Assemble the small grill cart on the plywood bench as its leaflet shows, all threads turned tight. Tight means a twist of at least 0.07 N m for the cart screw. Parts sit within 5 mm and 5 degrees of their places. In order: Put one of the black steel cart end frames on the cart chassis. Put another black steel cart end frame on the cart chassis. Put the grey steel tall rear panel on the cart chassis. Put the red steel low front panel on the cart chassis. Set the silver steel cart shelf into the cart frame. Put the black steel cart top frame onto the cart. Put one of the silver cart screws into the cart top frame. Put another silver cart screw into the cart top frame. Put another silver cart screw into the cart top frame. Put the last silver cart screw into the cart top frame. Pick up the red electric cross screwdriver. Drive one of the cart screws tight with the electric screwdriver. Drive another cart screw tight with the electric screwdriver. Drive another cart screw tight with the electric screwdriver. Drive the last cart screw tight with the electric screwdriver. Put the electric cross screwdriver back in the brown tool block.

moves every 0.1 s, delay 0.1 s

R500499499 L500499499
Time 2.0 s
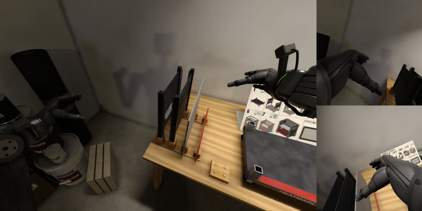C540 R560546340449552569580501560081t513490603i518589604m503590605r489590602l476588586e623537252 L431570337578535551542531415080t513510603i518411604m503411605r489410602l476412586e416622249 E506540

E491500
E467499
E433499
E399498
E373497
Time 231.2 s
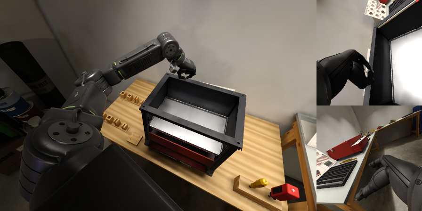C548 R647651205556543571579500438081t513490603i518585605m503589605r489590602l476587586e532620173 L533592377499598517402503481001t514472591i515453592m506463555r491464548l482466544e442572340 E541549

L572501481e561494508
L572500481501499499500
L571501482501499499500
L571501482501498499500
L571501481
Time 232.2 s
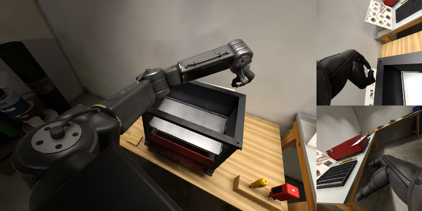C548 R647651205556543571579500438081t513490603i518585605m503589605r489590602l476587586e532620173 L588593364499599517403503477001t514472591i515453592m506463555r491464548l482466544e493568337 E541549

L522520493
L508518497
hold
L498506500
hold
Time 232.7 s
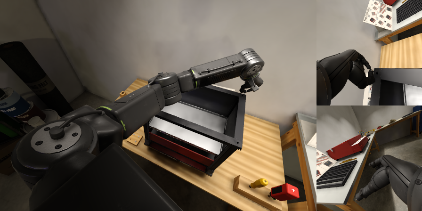C548 R647651205556543571579500439081t513490603i518585605m503589605r489590602l476587586e532620173 L597599362499598518403504476001t514472591i515453592m506463555r491464548l482466544e503568332 E541549

hold
hold
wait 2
L497499500
hold
hold
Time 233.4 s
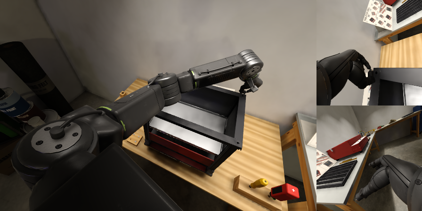C548 R647651205556543571579500439081t513490603i518585605m503589605r489590602l476587586e532620173 L596599362499598518403504476001t514472591i515453592m506463555r491464548l482466544e502569332 E541549

hold
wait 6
L497501499t502495498
L497504498
L497505498
L498504499
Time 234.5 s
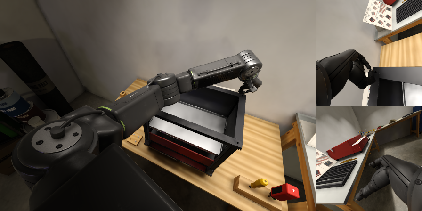C548 R647651205556543571579500439081t513490603i518585605m503589605r489590602l476587586e532620173 L596600362499598518403504476001t515472591i515453591m506463555r491464548l482466544e502569332 E541549

L498503499
L498503499
L498503499
L499503500
L499502500
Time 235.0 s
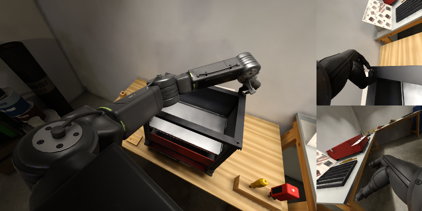C548 R647651205556543571579500439081t513490603i518585605m503589605r489590602l476587586e532620173 L596602361499598518403504476001t515472591i515453591m506463555r491464548l482466544e501570332 E541549

hold
hold
L498500499t500496498i501504499
hold
Lt499500501i500499502m500501508r501502507l501502506
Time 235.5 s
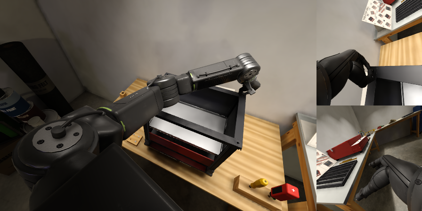C548 R647651205556543571579500439081t513490603i518585605m503589605r489590602l476587586e532620173 L596602361499598518403504476000t515468589i516457590m506463555r491464548l482466544e501570332 E541549

Lt499497501i499501501
Lt499497501r500501506
Lt500505501i499491501l500500501
Lt500509500i498489500l500499500
Li499490500
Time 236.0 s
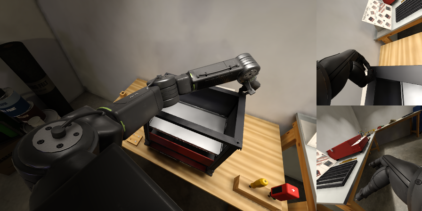C548 R647651205556543571579500439081t513490603i518585605m503589605r489590602l476587586e532620173 L596602361499598518403504476000t514468590i516453592m506464562r492466555l482468550e501570332 E541549

Lt500506500
Lt500502500
hold
L499498500
L499496500
L499493500
L498490499
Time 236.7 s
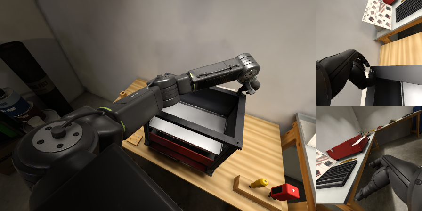C548 R647651205556543571579500439081t513490603i518585605m503589605r489590602l476587586e532620173 L596602362499598518403504476008t514476590i515446592m506464562r491466555l482467550e501570332 E541549

L498486499
L498483499
L499485500
L499489500
hold
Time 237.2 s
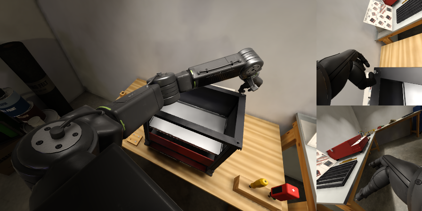C548 R647651205556543571579500439081t513490603i518585605m503589605r489590602l476587586e532620173 L596597361499598518403504476008t514476590i515446592m506464562r491466555l482467550e501568332 E541549

hold
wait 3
L498498499
L498489499
L495478500
L481474504e486489512
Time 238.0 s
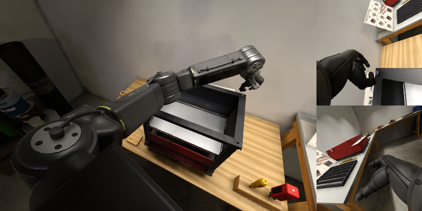C548 R647651205556543571579500439081t513490603i518585605m503589605r489590602l476587586e532620173 L596596361499598518403504476008t514476590i515446592m506464562r491466555l482467550e502567332 E541549

L464477508
L446486512500501500500
L434494515e438503526
L428499517499502501500e431500524
L425501517
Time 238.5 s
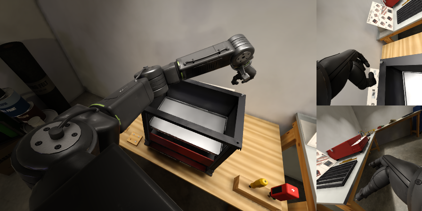C548 R647651205556543571579500439081t513490603i518585605m503589605r489590602l476587586e532620173 L582588365500598518403504477008t514476590i515446592m506464562r491466555l482467550e489567339 E541549

L425502516499502501500
L425502516
L425502516
L425502517499502500500
L425502517
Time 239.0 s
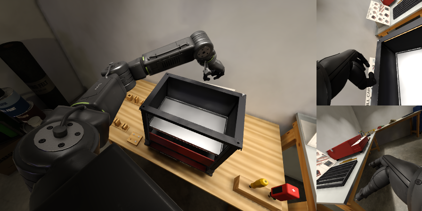C548 R647651205556543571579500439081t513490603i518585605m503589605r489590602l476587586e532620173 L554589371500598518402504479008t514476590i515446592m506464562r491466555l482467550e461567344 E541549

L425501517
L425501517500501501500
L425501516500501501500
L426502516500502501500
L426501516
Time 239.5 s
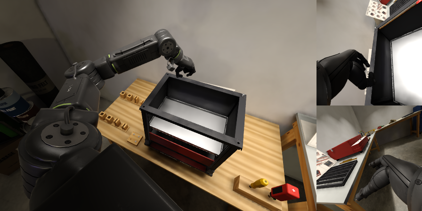C548 R647651205556543571579500439081t513490603i518585605m503589605r489590602l476587586e532620173 L525590378500598518402504481008t514476590i515446592m506464562r491466555l482467550e435564340 E541549

L426501517
L426501517500501500500
L427503516
L428507514
L431518510500500501500
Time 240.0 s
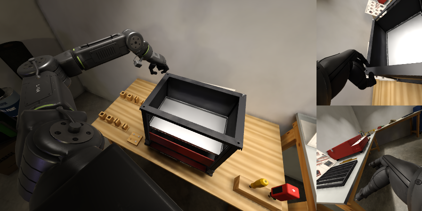C548 R647651205556543571579500439081t513490603i518585605m503589605r489590602l476587586e533620173 L496591385501598518402504483008t514476590i515446592m506464562r491466555l482467550e414554330 E541549

L436529506500499501500
L446543500500498501500
L457554494500496501500
L469563488500495501500
L477567484500495501500
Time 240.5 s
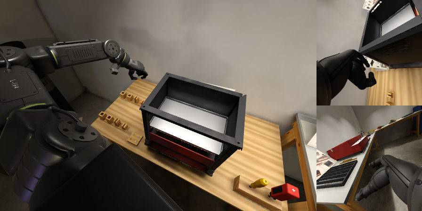C548 R647651205556543571579500439081t513490603i518585605m503589605r489590602l476587586e533620173 L471606387500599517402504481008t514476590i515446592m506464562r491466555l482467550e404543321 E541549

L484570482500495501500
L486570481500495501500
L488571480500495500500
L488571480501495500500
L488571481501494500500
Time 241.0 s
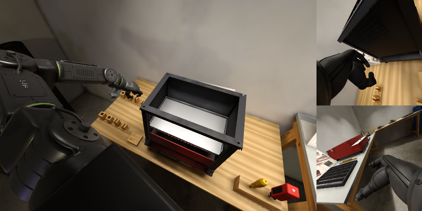C548 R647651205556543571579500439081t513490603i518585605m503589605r489590602l476587586e533620173 L465631381499599517403503475008t514476590i515446592m506464562r491466555l482467550e405547322 E541549

L488569482501495501500
L489560484500496502500
L491549486500497502500
L493540488500497501500
L493537488501497500500
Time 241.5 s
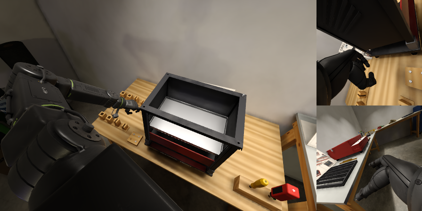C548 R647651205556543571579500439081t513490603i518585605m503589605r489590602l476587586e533620173 L461657375498599517405503469008t514476590i515446592m506464562r491466555l482467550e409558325 E541549

L492545487501496500500
L489555484501495500500
L489565483500495500500e505565471
L488568482500495500500e510570464
L489563482500495501500e514566463
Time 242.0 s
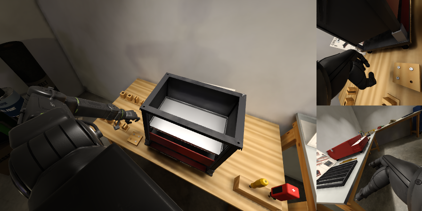C548 R647651205556543571579500439081t513490603i518585605m503589605r489590602l476587586e533620173 L458676370498599517407504464008t514476590i515446592m506464562r491466555l482467550e409576319 E541549

L490554484500496501500
L494536488
L497520492
hold
hold
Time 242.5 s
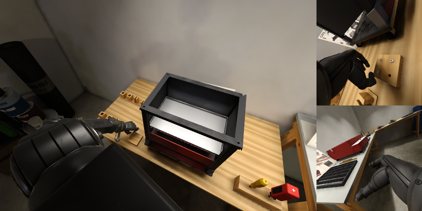C548 R647651205556543571579500439081t513490603i518585605m503589605r489590602l476587586e533620173 L455696365496599516408503460008t514476590i515446592m506464562r491466555l482467550e415596308 E541549

hold
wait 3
L502499500
hold
L502499500500499500500
hold
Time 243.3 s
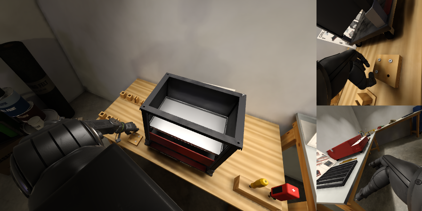C548 R647651205556543571579500439081t513490603i518585605m503589605r489590602l476587586e533620173 L455696365496599517408503460008t514476590i515446592m506464562r491466555l482467550e415597307 E541549

hold
hold
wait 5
L500507501501500500500
L501514503
L502520504501501500500
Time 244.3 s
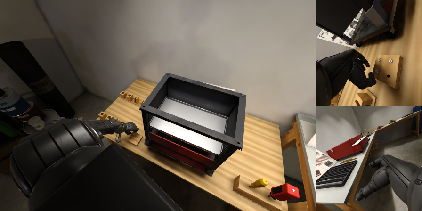C548 R647651205556543571579500439081t513490603i518585605m503589605r489590602l476587586e533620173 L455697365496598517409503459008t514476590i515446592m506464562r491466555l482467550e415597307 E541549

L502520504
L502518503
L501514501
L501510500
L500506499
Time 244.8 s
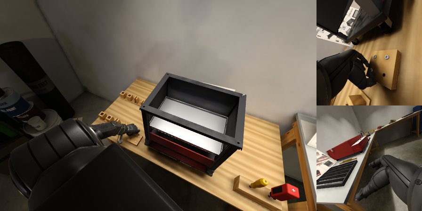C548 R647651205556543571579500439081t513490603i518585605m503589605r489590602l476587586e533620173 L456705366496598517408504460008t514476590i515446592m506464562r491466555l482467550e425606306 E541549

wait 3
L500502499t500500501
Lt500498501i500502501
Lt500496501i500504501
hold
Li500505500
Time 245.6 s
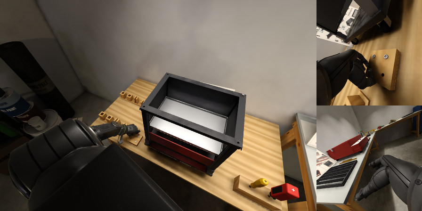C548 R647651205556543571579500439081t513490603i518585605m503589605r489590602l476587586e533620174 L456705367496598518408504460006t514474590i515447591m506464562r491466555l482467550e426606306 E541549

Li501505500
Lt500499500
Lt500504500i500502501
Lt501500500i500501500m500500499
L499502499t501498499i500502499m500500497r500500497l500500498
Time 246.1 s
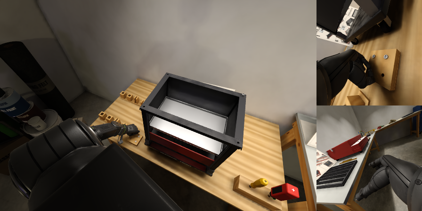C548 R647651205556543571579500439081t513490603i518585605m503589605r489590602l476587586e533620173 L456706367496598518408504460001t514472590i516452591m506464562r491466555l482467550e426606306 E541549

L499501499
L499499499t501497499i501503499m500500497
L499497499m500500497r500500498l501500498
L499496499r500500498
L500495499t500498500i500502500m500500497r500500498l501500498
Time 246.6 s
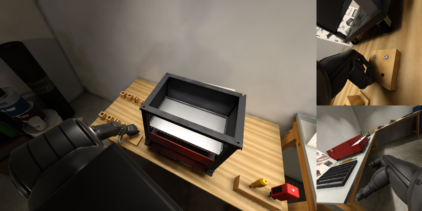C548 R647651205556543571579500439081t513490603i518585605m503589605r489590602l476587586e533620173 L456705367496598518408503460001t515472590i516453591m506464559r491466552l482467548e425606306 E541549

L500495499m500499498r500499498
L500496499m500499499l500499499
Lt500497499i500503499m500500501r500499500
hold
L500499500
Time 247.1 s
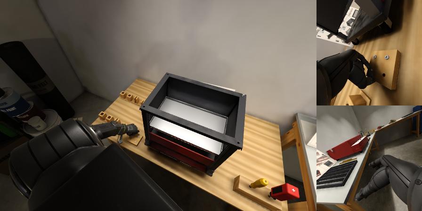C548 R647651205556543571579500439081t513490603i518585605m503589605r489590602l476587586e533620173 L456704366496598518408503460001t514472590i516453592m506463556r492465550l482466545e423605306 E541549

hold
hold
hold
Le502506492
L501499500e504511486
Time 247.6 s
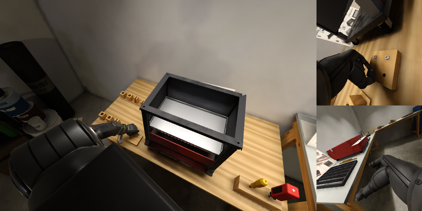C548 R647651205556543571579500439081t513490603i518585605m503589605r489590602l476587586e533620173 L456704366496598517408503460001t514472590i515453592m506464557r492465551l482466545e423605306 E541549

Le507516481
Le510517480
Le513517480
Le517518480
L500500499e520518481
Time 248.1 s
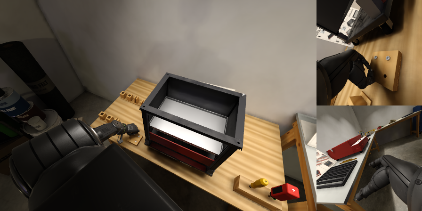C548 R647651205556543571579500439081t513490603i518585605m503589605r489590602l476587586e533620173 L456704367496598517408504460001t514472590i515453592m506464557r492465551l482466545e426610300 E541549

L500500499i501504498e524518483
L500500499500500500500t500496499e528517485
L499498499m500499499r500500499e525515486
L499492498e514510486
L499480499l500500499
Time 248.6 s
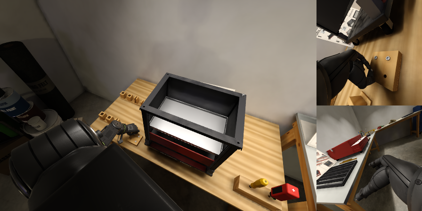C548 R647651205556543571579500439081t513490603i518585605m503589605r489590602l476587586e533620173 L456703367497598517408504460001t514472591i516453592m506463556r492465550l482466545e437618292 E541549

L500465499t501495498m500500499
L502450502501501500500r500499499
L504439505500502500500i501505497m500500499
L507432509500503499500
L510428512500505499500m500500499r500500499
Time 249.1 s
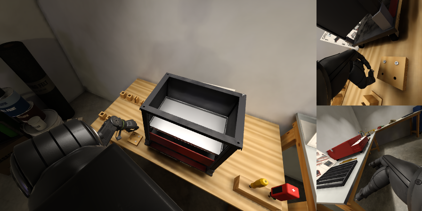C548 R647651205556543571579500439081t513490603i518585605m503589605r489590602l476587586e533620173 L456690367496598518408503461001t514472591i516453592m506463555r492465549l482466545e431617286 E541549

L512427514500506499500
L513426515500506499500
L513426515500506500500e485486519
L512426516500506500500
L512426516500506500500e480475529
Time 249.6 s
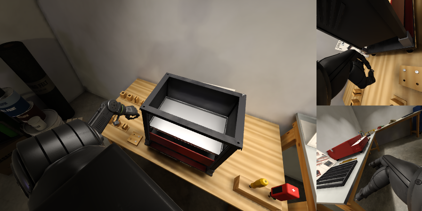C548 R647651205556543571579500439081t513490603i518585605m503589605r489590602l476587586e533620173 L460662373497598518406503467001t514472591i516454591m506463554r492465548l482466544e422612288 E541549

L511426516500506500500e471462535
L511427515499506499500t500494497i500504499l500499499e468454538
L512427515499506499500e471449539
L512427515499506499500e475445539
L512427515500506500500e480442538
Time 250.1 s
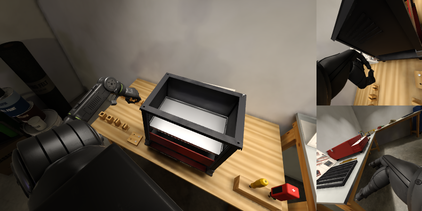C548 R647651205556543571579500439081t513490603i518585605m503589605r489590602l476587586e533620173 L464632379498598518403503474001t514472591i516453592m506463554r492465548l482465544e412598301 E541549

L515427512500506500500e485441536
L520428508500507500500e492447533
L527433499500507499500t501495497i501505496e498455529
L537442487500508499500
L545455474500508499500
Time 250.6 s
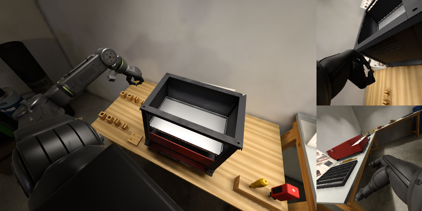C548 R647651205556543571579500439081t513490603i518585605m503589605r489590602l476587586e533620173 L471604384500598518402503483001t514471591i516453593m506463554r492465548l482465544e406576315 E541549

L552471463500509500500
L555484455500508500500
L556493451500508500500e505472514
L555498449499508499500e509471516
L552501450499507499500e515488517
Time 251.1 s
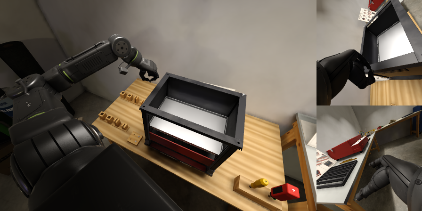C548 R647651205556543571579500438081t513490603i518585605m503589605r489590602l476587586e533620173 L491592371501598518400502494001t514472591i516454591m506463554r492465548l482465544e408564323 E541549

L550502452499507499500e524517517
L552502452499507499500
L555501450500508499500e546544521
L558500449500508499500e550533523
L558499448500508499500e552519524
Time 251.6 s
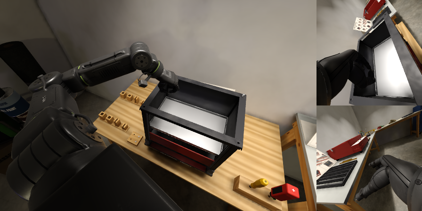C548 R647651205556543571579500438081t513490603i518585605m503589605r489590602l476587586e533620173 L511593352503598517400503503001t514472591i516454591m506463554r492465548l482465544e418569330 E541549

L557499448500508499500e554509524
L556499447500508499500e557502523
L556500448500507499500e560498521
L556500448500507499500e562490520
L556501448500507499500e565486517
